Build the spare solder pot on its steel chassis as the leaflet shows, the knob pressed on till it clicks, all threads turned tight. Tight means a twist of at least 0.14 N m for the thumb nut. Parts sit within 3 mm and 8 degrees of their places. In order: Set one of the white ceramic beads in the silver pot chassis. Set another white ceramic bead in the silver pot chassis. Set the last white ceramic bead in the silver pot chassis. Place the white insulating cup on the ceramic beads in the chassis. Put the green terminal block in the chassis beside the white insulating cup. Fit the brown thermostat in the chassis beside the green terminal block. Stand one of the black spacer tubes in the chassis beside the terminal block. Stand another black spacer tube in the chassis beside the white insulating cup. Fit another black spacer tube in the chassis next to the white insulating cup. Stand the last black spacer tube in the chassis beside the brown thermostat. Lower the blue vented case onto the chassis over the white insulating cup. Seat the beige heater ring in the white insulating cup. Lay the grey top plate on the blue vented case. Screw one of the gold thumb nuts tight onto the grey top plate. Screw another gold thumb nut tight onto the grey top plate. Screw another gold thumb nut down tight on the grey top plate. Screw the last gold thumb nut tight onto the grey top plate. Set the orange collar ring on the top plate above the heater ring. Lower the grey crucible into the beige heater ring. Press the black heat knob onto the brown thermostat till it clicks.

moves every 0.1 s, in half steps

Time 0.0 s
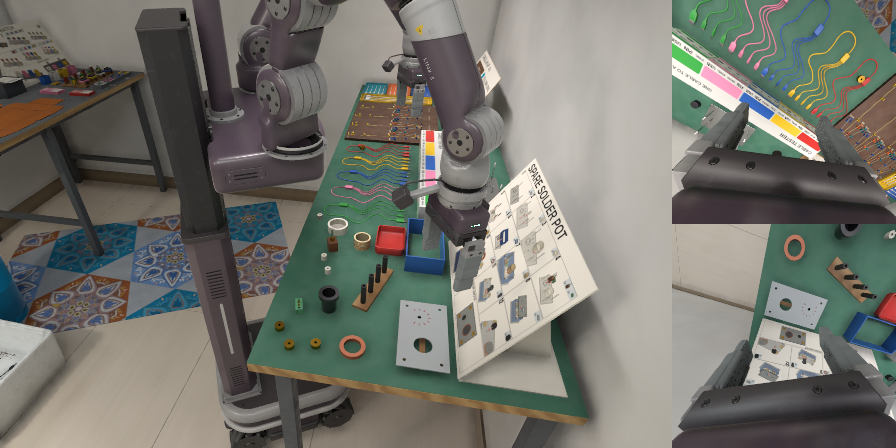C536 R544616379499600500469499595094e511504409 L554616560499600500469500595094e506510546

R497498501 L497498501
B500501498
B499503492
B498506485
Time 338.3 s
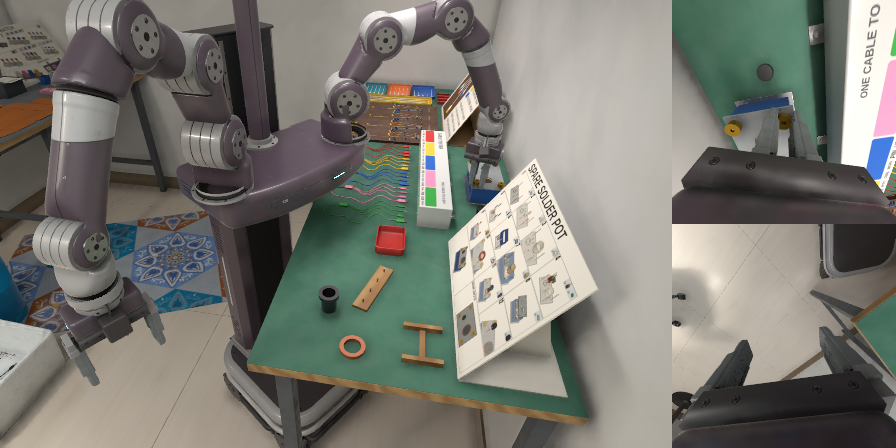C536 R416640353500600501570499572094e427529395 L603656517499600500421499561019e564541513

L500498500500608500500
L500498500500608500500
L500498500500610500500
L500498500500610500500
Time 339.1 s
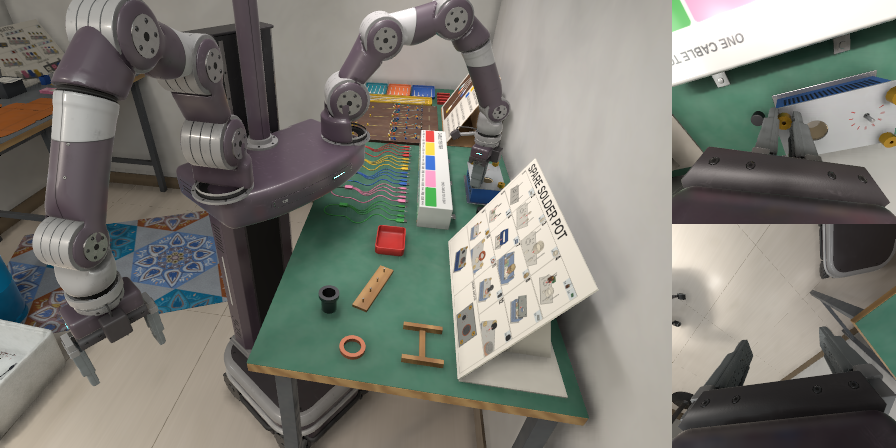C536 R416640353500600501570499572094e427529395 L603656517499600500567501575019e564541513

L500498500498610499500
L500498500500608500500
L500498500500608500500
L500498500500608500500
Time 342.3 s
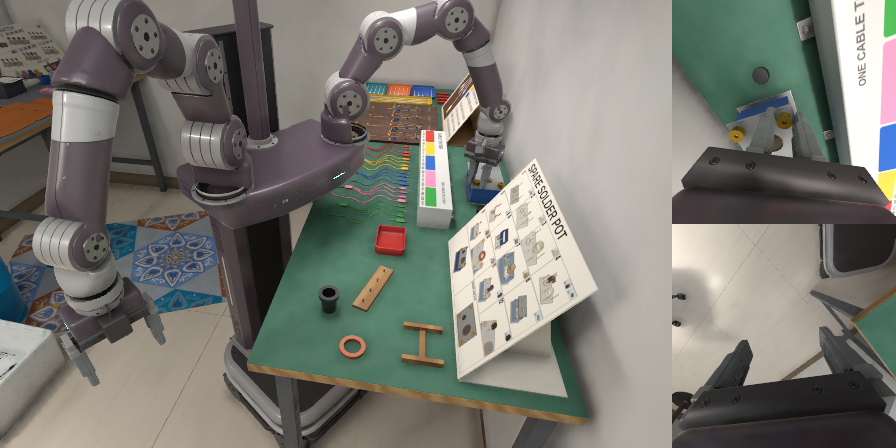C536 R416640353500600501570499572094e427529395 L603656517499600500418499557026e564542513

L499500502500392500500
L497498501500390500500
L498498499500390500500
L500498500500390500500
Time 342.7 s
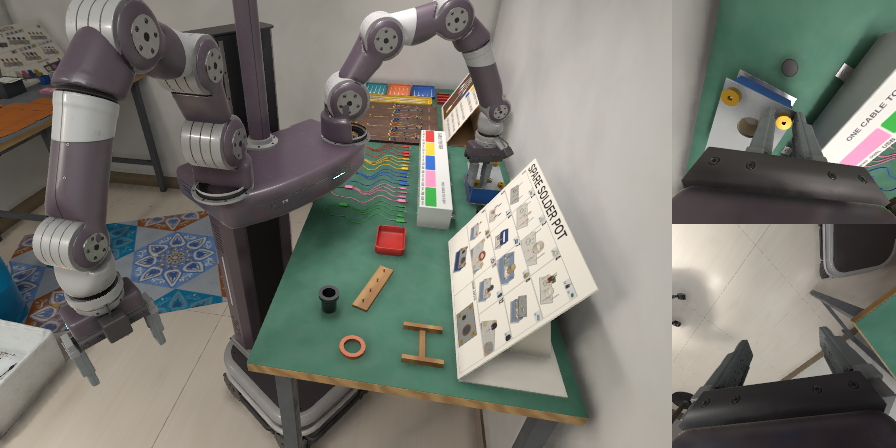C536 R416640353500600501570499572094e427529395 L603656517498600499403498478026e564542513

L500498500501392498500
L499498502501392498500
L499500502500392500500
L499500502500392500500
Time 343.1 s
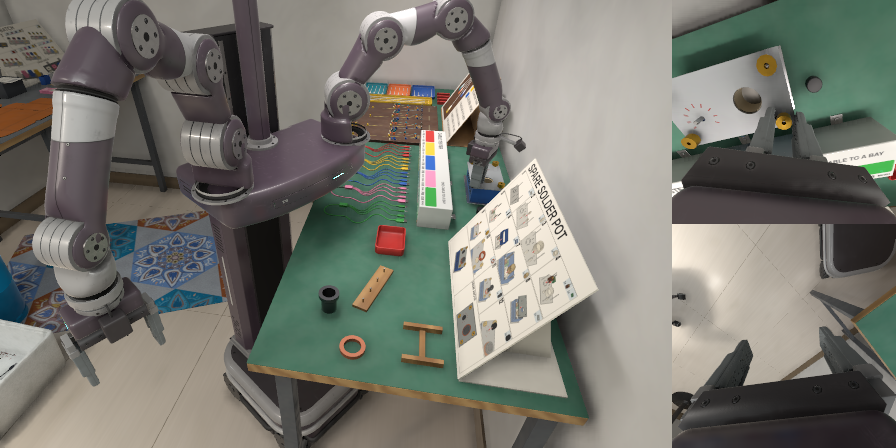C536 R416640353500600501570499572094e427529395 L603656517499600499450499414026e564542513

L500498500500400500500
L498498499500436500500
hold
hold
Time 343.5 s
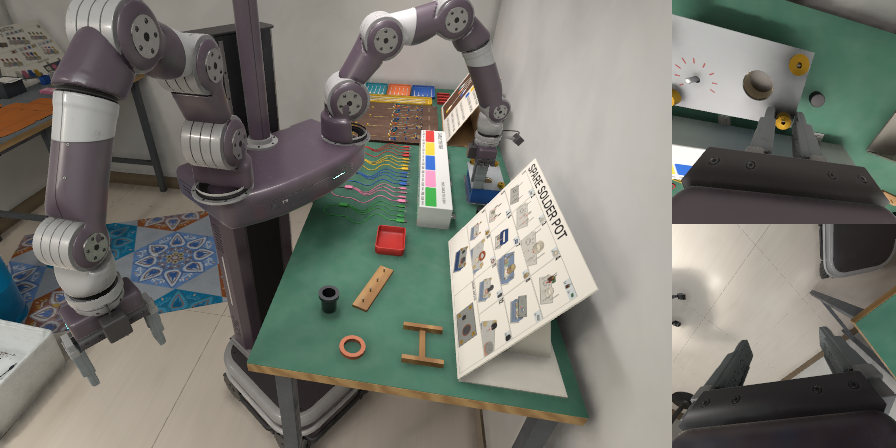C536 R416640353500600501570499572094e427529395 L603656517499600499486499401026e564542513

L499498502500500500473
hold
hold
hold
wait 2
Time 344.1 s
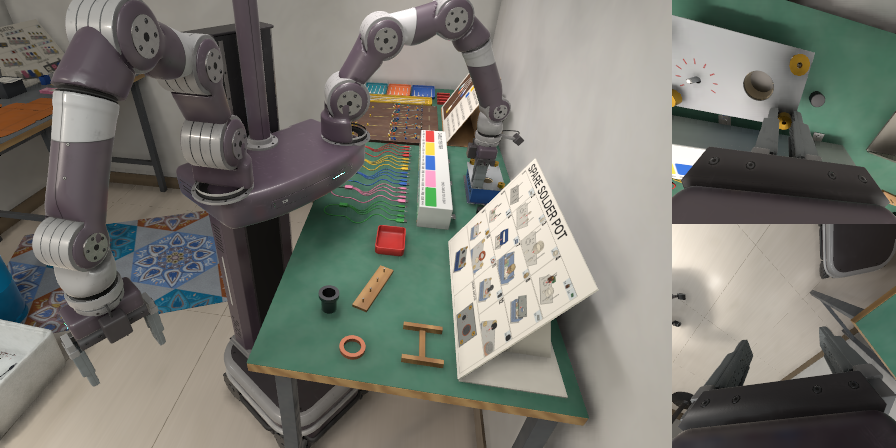C536 R416640353500600501570499572094e427529395 L603656517499600499486499401019e564541513

L499498502500546500500
L499498502500592500500
L499498502500608500500
L499498502498608499500
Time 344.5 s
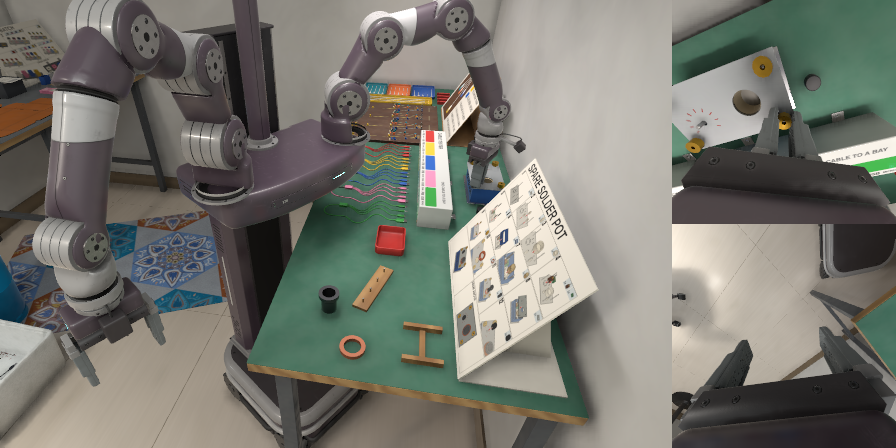C536 R416640353500600501570499572094e427529395 L603656517499600500429499429019e564542513

L499498502498608499500
L499498502500610500500
L499498502500608500500
L499498502500608500500
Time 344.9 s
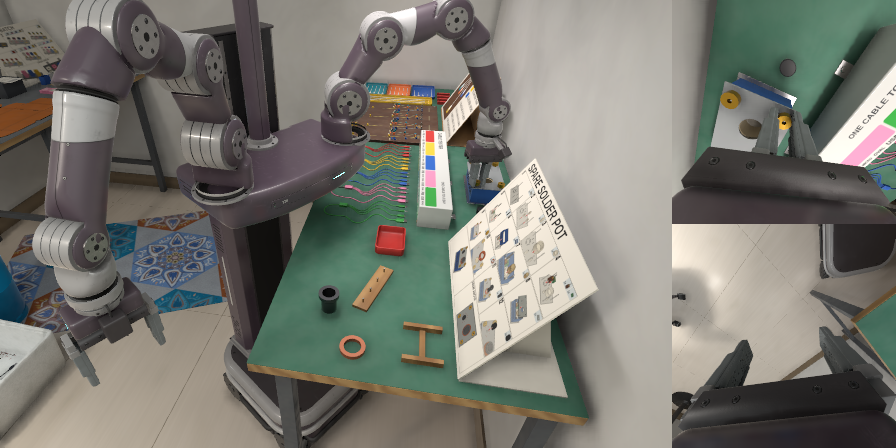C536 R416640353500600501570499572094e427529395 L603656517499600500400499503019e564541513

L499498502500610500500
L501498503500608500500
L501498503500608500500
L501498503500608500500
